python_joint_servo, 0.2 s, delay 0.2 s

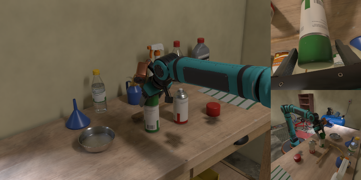R joints -1 -1 99 -5 48 2, 772 -3 145, 57 -6 -82, 0 100 -7, 82. Camera -91 660 707, 75 -51 -43, -59 -81 -6
arm.servo_j([-0.016, -0.022, 1.719, -0.087, 0.838, 0.028])
arm.gripper.move(0.082)

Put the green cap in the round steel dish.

arm.servo_j([0.003, 0.011, 1.656, 0.000, 0.943, -0.002])
arm.gripper.move(0.085)
